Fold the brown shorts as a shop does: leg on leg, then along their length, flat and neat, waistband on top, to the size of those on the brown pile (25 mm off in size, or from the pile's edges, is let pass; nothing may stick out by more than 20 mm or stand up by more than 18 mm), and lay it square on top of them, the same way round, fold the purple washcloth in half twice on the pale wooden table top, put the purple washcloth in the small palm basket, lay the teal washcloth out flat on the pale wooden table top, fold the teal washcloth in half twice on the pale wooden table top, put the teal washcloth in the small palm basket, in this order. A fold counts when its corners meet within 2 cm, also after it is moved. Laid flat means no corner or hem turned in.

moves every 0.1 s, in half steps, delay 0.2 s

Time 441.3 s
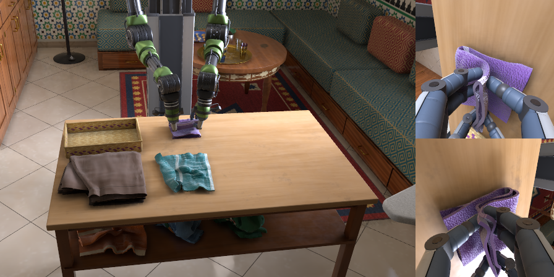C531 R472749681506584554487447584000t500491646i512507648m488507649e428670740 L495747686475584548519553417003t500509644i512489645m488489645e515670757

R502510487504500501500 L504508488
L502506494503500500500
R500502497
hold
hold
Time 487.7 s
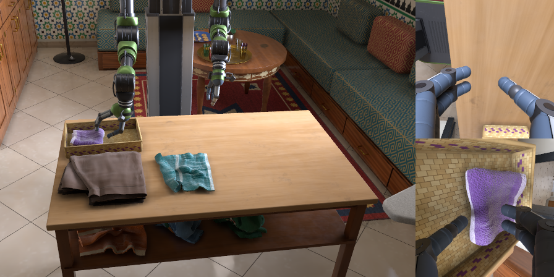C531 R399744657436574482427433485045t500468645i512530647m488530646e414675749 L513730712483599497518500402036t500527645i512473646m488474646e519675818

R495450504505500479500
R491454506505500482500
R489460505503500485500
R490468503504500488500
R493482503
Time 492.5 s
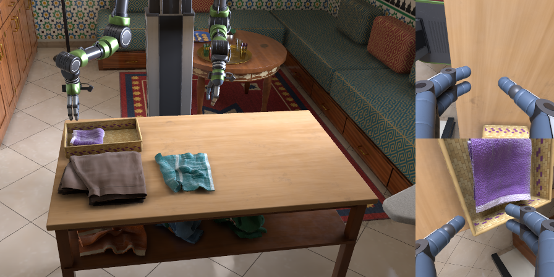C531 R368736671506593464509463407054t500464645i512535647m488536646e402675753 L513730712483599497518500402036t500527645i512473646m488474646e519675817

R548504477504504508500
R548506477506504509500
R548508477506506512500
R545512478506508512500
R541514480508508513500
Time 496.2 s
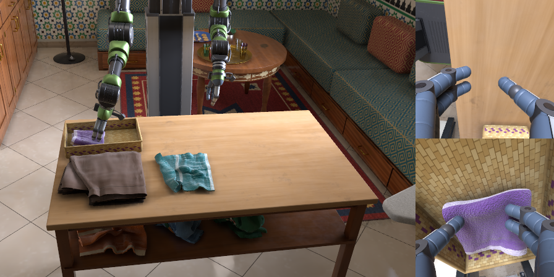C531 R393749657470595494501494400055t500463645i512535647m488535646e411663723 L513730712483599497518500402036t500527645i512473646m488474646e519675818

R506502502
Rt500500501
hold
hold
R500502500497500500500t500500499
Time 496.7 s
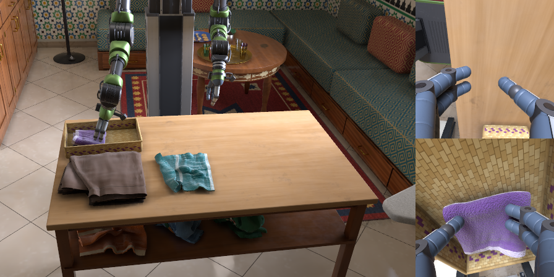C531 R395749657470595494501494400055t500463645i512535647m488535646e411663723 L513730712483599497518500402036t500527645i512473646m488474646e519675818

R500504503496500499500t500500499
R500504503493500500500
R500504503
R502504501496500499500
R503502500498502499500
R504502501
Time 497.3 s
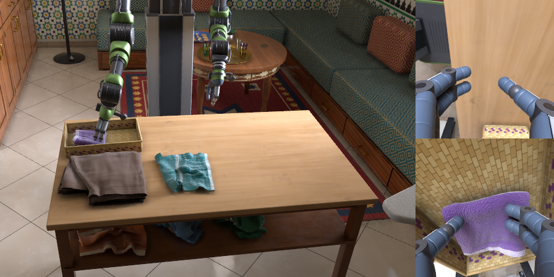C531 R395749657470595491501490400055t500463645i512535647m488535646e411665726 L513730712483599497518500402036t500527645i512473646m488474646e519675818

R507500500500504500500
R509502501500504500500
R507502500500504500500
R506502502500504500500
hold
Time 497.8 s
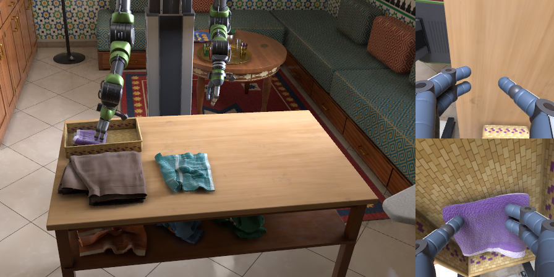C531 R396749657470595491499490401055t500463645i512535647m488535646e412665726 L513730712483599497518500402036t500527645i512473646m488474646e519675818

R503502502
hold
hold
hold
R500500500502500501500
R500498500504500501500
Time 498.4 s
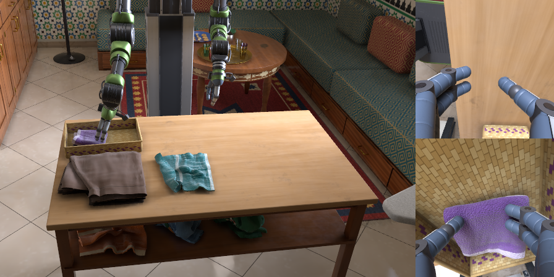C531 R397750657470595491497490401055t500463645i512535647m488535646e412665725 L513730712483599497518500402036t500527645i512473646m488474646e519675818

R500496500504500501500
R501496498504500501500
R500498500503498500500
R498500499502494501500
R497500500500492500500
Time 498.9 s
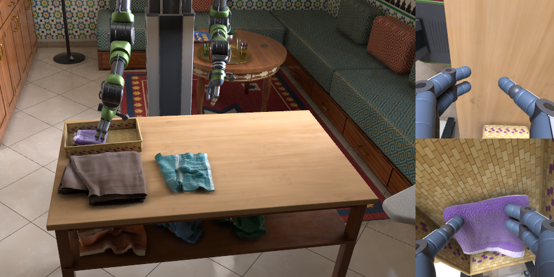C531 R397749657470595494497493400055t500463645i512535647m488535646e412663723 L513730712483599497518500402036t500527645i512473646m488474646e519675818

R498500499497490500500
R497496500494494498500
R500492500491496499500
R499486502487500498500
R500482503482500497500
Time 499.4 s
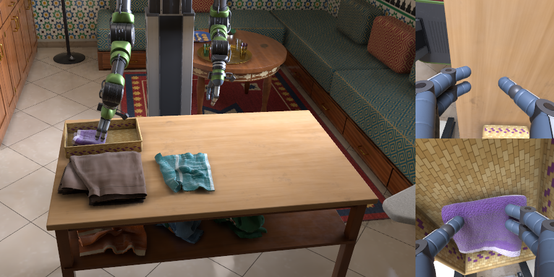C531 R397748657470595492502492400055t500463645i512535647m488535646e412664725 L513730712483599497518500402036t500527645i512473646m488474646e519675818

R500480503481500496500
R499480502481500496500
R500482500482500497500
R500486500485500497500
hold
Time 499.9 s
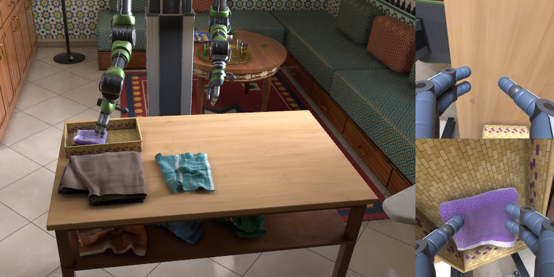C531 R397744656473594478502478402055t500463645i512535647m488535646e411670735 L513730712483599497518500402036t500527645i512473646m488474646e519675818

R499498502496500499500
hold
hold
hold
R487496498497494500500t500492500i500509500m500509500
R472494495497488500500t500483500i500517500m500517500
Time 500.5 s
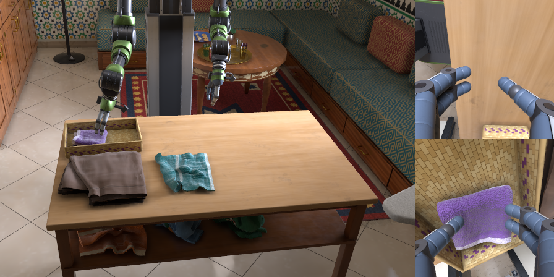C531 R397742656474593473502473404055t500463645i512535647m488535646e411672739 L513730712483599497518500402036t500527645i512473646m488474646e519675818

R460492491494484501500i500517500m500517500
R454492489494480501500t500489500m500511500
R451492490494480501500
R451494490494478501500
R452496491493478500500
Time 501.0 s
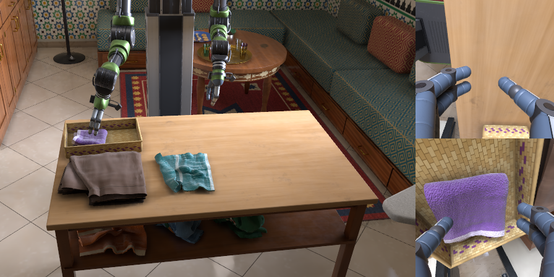C531 R390740654477592468512470405088t500447645i512552647m488552647e409672741 L513730712483599497518500402036t500527645i512473646m488474646e519675818

R455498491493476500500
R457500492492476501500
R459502493492476501500
R463504494493476503500
R467504494494478501500
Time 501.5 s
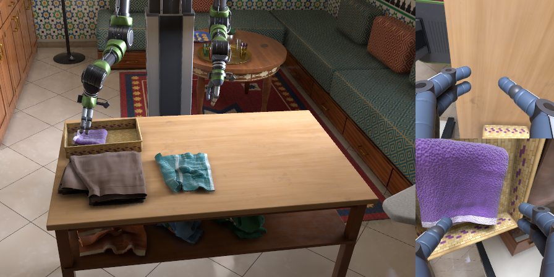C531 R380740652483590460527466410090t500446645i512553647m488552647e406673743 L513730712483599497518500402036t500527645i512473646m488474646e519675818

R472506495494478501500
R475508497494480501500
R480510498494482501500
R484510499494484501500
R488514499
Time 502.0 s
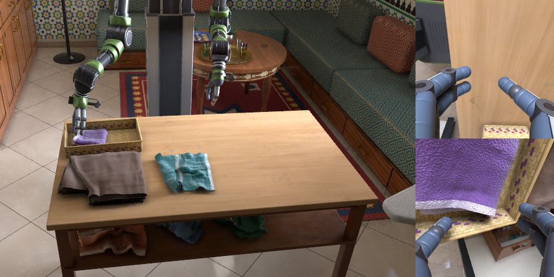C531 R372741650491588453544461419090t500446645i512553647m488552647e404673745 L513730712483599497518500402036t500527645i512473646m488474646e519675818

R493520500497494500500
R497526500
R500528500
R499528502
R499524502
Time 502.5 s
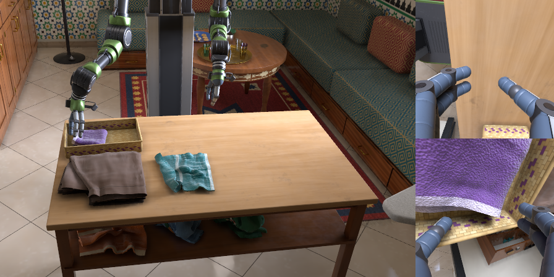C531 R370745649494587451549460423090t500446645i512553647m488552647e404673745 L513730712483599497518500402036t500527645i512473646m488474646e519675818

R499516502
hold
hold
hold
R503502502
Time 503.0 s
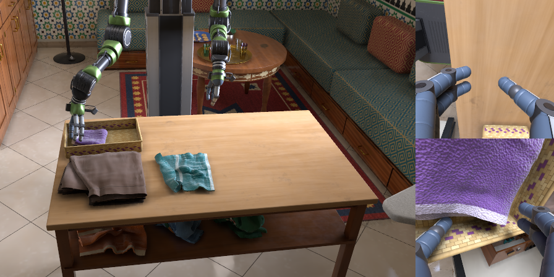C531 R370749649494587451549460423090t500446645i512553647m488552647e403673744 L513730712483599497518500402036t500527645i512473646m488474646e519675818

R506502502
R506502502
R509500501
R509500501
R512500501
R510502502
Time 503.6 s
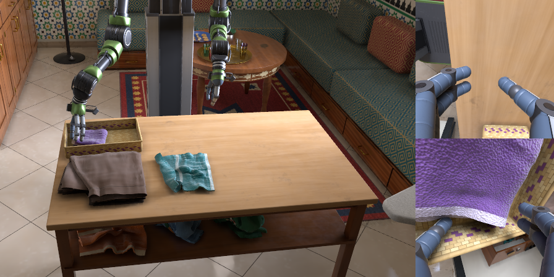C531 R371749649494587451549460423090t500446645i512553647m488552647e404673745 L513730712483599497518500402036t500527645i512473646m488474646e519675818

R509502501
R507502500
R507500500
hold
hold
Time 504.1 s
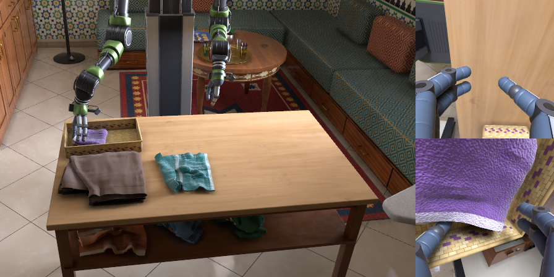C531 R373749649494587451549460423090t500446645i512553647m488552647e404673745 L513730712483599497518500402036t500527645i512473646m488474646e519675818

hold
R499496502501504498500t500504500i500496500m500496500
R496490502501510498500t500505500i500490500
R496482502502514497500t500505500m500495500
R495480504502516497500t500505500i500495500m500495500
R495478504503520495500t500505500i500497500m500495500
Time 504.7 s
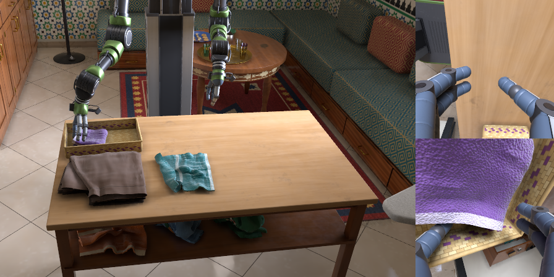C531 R373748649493587451547460422085t500448645i512550647m488550647e404673745 L513730712483599497518500402036t500527645i512473646m488474646e519675818

R497480505503522495500t500505500m500495500
R497480505503524495500t500503500i500497500m500498500
R498482506503524495500i500499500m500498500
R500484507502524494500
R502488511505524493500
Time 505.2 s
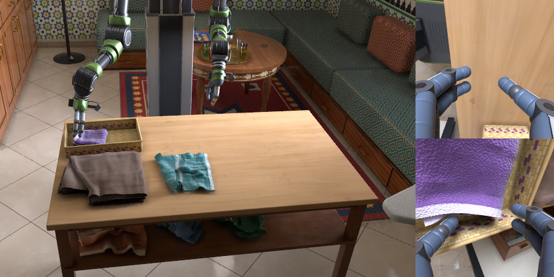C531 R372744650489588454535460415072t500455645i512544647m488544647e404673743 L513730712483599497518500402036t500527645i512473646m488474646e519675818

R502492511505524493500
R504494512503522495500
R504498512503520495500
R506500512503520495500
R506502509502518497500
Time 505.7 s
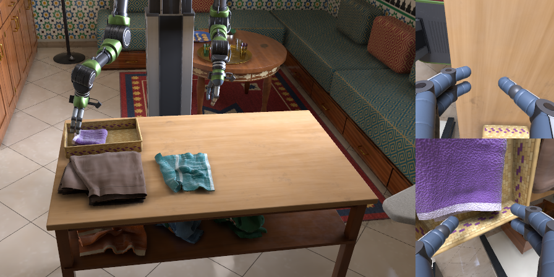C531 R372740652485590460515462409071t500455645i512543647m488543647e403672742 L513730712483599497518500402036t500527645i512473646m488474646e519675818

R506502509502514497500
hold
hold
hold
R507500505500492500500t500504500i500496500m500496500
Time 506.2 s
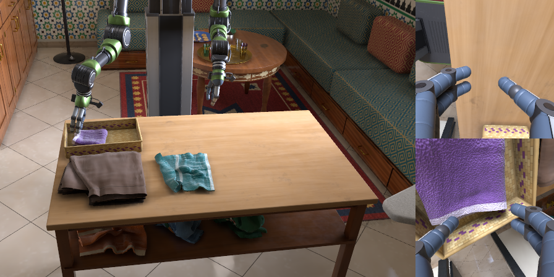C531 R373740654482592464502464407071t500455645i512543647m488543647e403672741 L513730712483599497518500402036t500527645i512473646m488474646e519675818

R513498506503484502500t500505500i500495500m500495500
R518498510504478505500t500501500i500500499m500499500
R521496512504474505500t500504500i500497500m500497500
R522498513504470505500t500502500i500499500
R524498514507468505500t500504500i500497500m500497500
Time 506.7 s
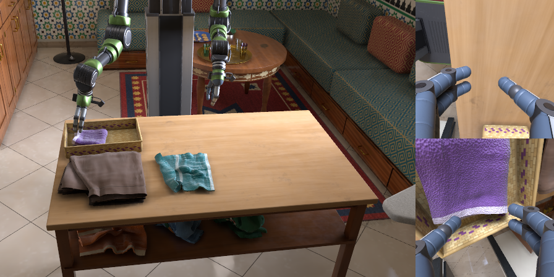C531 R376740655484592464512465407064t500459645i512540646m488540647e404672742 L513730712483599497518500402036t500527645i512473646m488474646e519675818

R524498514508466506500t500501500i500499500m500499500
R528500515507466507500
R528500515507464507500
R530502516507462507500
R531502519508460506500
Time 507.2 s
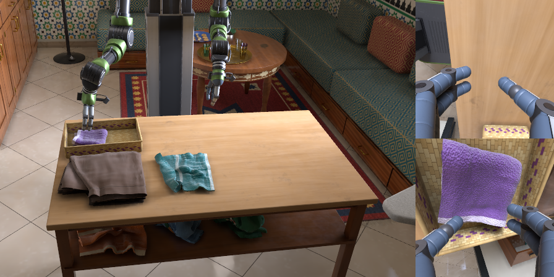C531 R381739658489593465537471412060t500461645i512538646m488538647e406674746 L513730712483599497518500402036t500527645i512473646m488474646e519675818

R531504519508460506500
R532506517507462507500
R532508517505462506500
R532508517505462506500
R531508519507464505500
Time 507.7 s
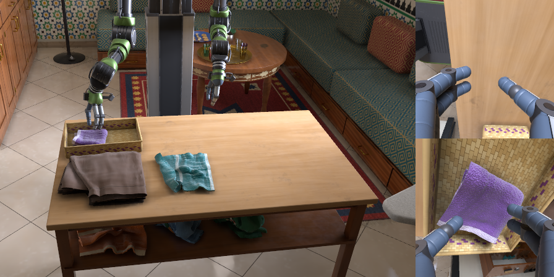C531 R388740661494595468561478424060t500461645i512538646m488538647e409675751 L513730712483599497518500402036t500527645i512473646m488474646e519675818

R530510516508464506500
R528510515505466506500
R527512514505468506500
R524510514507472505500
R522510513505474503500
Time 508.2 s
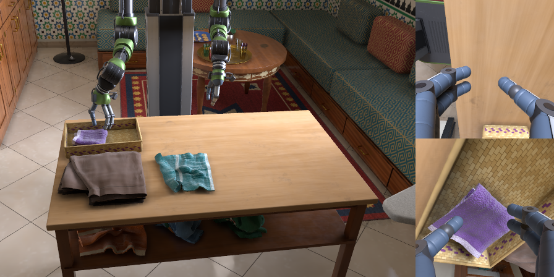C531 R395742665499596473583486446060t500461645i512538646m488538647e411676756 L513730712483599497518500402036t500527645i512473646m488474646e519675818

R520510514505478503500
R513508509
R507504505500494503500
R502502501500498500500
hold
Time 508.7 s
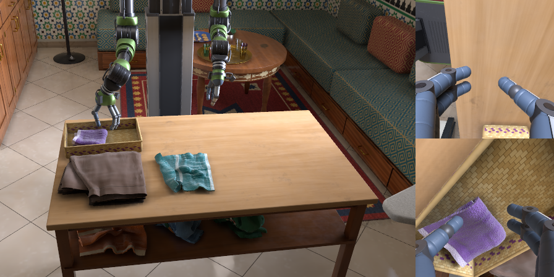C531 R400744668500597476591490459060t500461645i512538646m488538647e411677759 L513730712483599497518500402036t500527645i512473646m488474646e519675818

hold
hold
hold
R501502506503492502500
R502504511508482503500
R502504514512476504500
